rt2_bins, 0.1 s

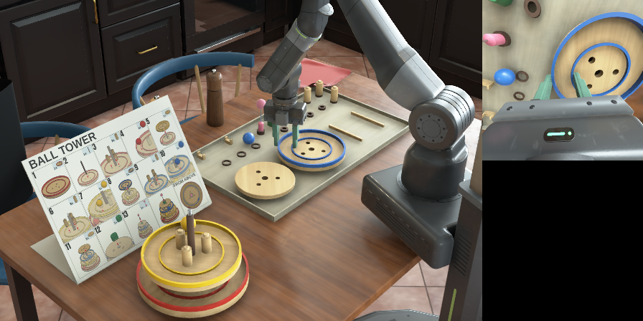R 492 158 39, -4 -3 -100, -69 -72 5, 42. Base. Camera -1066 1063 1152, 75 -37 -55, -44 -90 -1

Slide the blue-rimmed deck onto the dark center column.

0 128 128 131 128 128 128 180 128 128 128
